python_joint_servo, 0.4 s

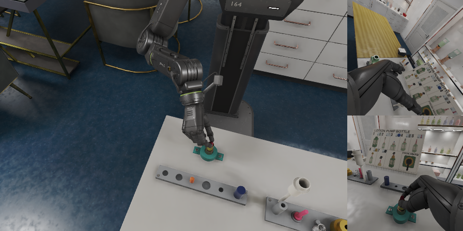R joints 21 27 -29 113 23 -62 62, 550 -80 70, 19 58 -79, 98 -19 10, 0, tips 13 31 104, 13 50 105, 5 37 60, -9 34 53, -18 33 47. L joints 145 61 -121 128 -119 69 -6, 534 215 406, 79 -53 -32, -42 -84 36, 81, tips 13 10 103, 18 -89 104, 3 -89 105, -11 -90 102, -24 -88 86. Torso joints 731. Base. Camera 882 -117 640, -57 -11 -81, -20 98 0
right.servo_j([0.374, 0.463, -0.510, 1.969, 0.407, -1.077, 1.078])
right.gripper.move(0.000)
right.move_thumb(0.013, 0.031, 0.104)
right.move_index(0.013, 0.050, 0.105)
right.move_middle(0.005, 0.037, 0.060)
right.move_ring(-0.009, 0.034, 0.053)
right.move_little(-0.018, 0.033, 0.047)
left.servo_j([2.527, 1.058, -2.110, 2.238, -2.079, 1.200, -0.106])
left.gripper.move(0.081)
left.move_thumb(0.013, 0.010, 0.103)
left.move_index(0.018, -0.089, 0.104)
left.move_middle(0.003, -0.089, 0.105)
left.move_ring(-0.011, -0.090, 0.102)
left.move_little(-0.024, -0.088, 0.086)
torso.move(0.731)
base.move(0.000, 0.000, 0.000)

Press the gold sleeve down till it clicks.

right.servo_j([0.380, 0.498, -0.534, 1.893, 0.525, -0.968, 0.966])
right.move_thumb(0.012, 0.035, 0.103)
right.move_index(0.014, 0.046, 0.104)
right.move_middle(0.005, 0.037, 0.057)
right.move_ring(-0.009, 0.035, 0.050)
right.move_little(-0.018, 0.034, 0.046)
left.servo_j([2.521, 1.053, -2.112, 2.229, -2.080, 1.194, -0.108])
